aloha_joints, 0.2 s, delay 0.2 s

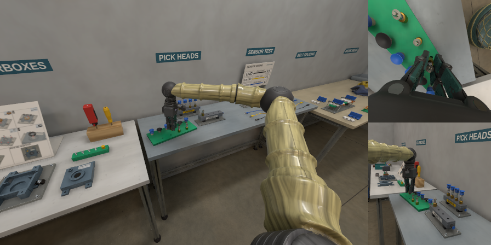R joints 107 54 74 99 -80 -86 0, 769 -323 939, 0 1 -100, -67 74 0, 14. Torso joints 556. Camera 127 -44 1424, 73 -41 -55, -50 -87 0
[1.867, 0.948, 1.298, 1.721, -1.403, -1.507, 0.007, 0.13, 0.556]

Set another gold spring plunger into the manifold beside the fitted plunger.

[1.910, 1.008, 1.353, 1.636, -1.390, -1.625, -0.690, 0.00, 0.556]
